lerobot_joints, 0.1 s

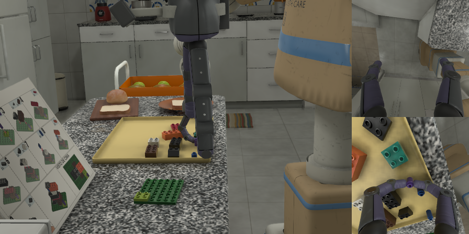R joints 78 70 -119 108 -51 -16 -19, 255 -442 10, 0 0 -100, -78 62 0, 10, tips 0 -15 129, 0 12 130. L joints 142 -10 124 113 49 38 -101, 334 424 324, 0 0 -100, 0 -100 0, 126, tips 0 75 146, 0 -74 147. Torso joints 531. Base. Camera 383 944 473, -5 -96 -26, -100 6 -4
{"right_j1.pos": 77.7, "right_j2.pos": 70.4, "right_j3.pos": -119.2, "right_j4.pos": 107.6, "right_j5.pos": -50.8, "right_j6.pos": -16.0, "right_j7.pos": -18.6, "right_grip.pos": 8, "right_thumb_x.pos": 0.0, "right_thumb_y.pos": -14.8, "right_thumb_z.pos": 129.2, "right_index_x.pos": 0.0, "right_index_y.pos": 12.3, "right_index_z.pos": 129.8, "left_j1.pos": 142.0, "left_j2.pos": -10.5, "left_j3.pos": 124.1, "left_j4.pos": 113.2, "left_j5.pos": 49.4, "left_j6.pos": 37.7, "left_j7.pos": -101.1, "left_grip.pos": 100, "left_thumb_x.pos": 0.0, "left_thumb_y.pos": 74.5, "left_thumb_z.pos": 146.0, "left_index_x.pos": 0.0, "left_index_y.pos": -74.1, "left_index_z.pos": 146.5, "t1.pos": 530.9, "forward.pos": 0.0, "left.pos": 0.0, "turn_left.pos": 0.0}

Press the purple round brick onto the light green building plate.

{"right_j1.pos": 78.7, "right_j2.pos": 71.0, "right_j3.pos": -118.8, "right_j4.pos": 108.7, "right_j5.pos": -52.2, "right_j6.pos": -15.9, "right_j7.pos": -18.1, "right_grip.pos": 0, "right_thumb_x.pos": 0.0, "right_thumb_y.pos": -8.4, "right_thumb_z.pos": 126.0, "right_index_x.pos": 0.0, "right_index_y.pos": 2.1, "right_index_z.pos": 124.6, "left_j1.pos": 142.0, "left_j2.pos": -10.5, "left_j3.pos": 124.1, "left_j4.pos": 113.2, "left_j5.pos": 49.4, "left_j6.pos": 37.7, "left_j7.pos": -101.1, "left_grip.pos": 100, "left_thumb_x.pos": 0.0, "left_thumb_y.pos": 74.5, "left_thumb_z.pos": 146.0, "left_index_x.pos": 0.0, "left_index_y.pos": -74.1, "left_index_z.pos": 146.5, "t1.pos": 530.9, "forward.pos": 0.0, "left.pos": 0.0, "turn_left.pos": 0.0}
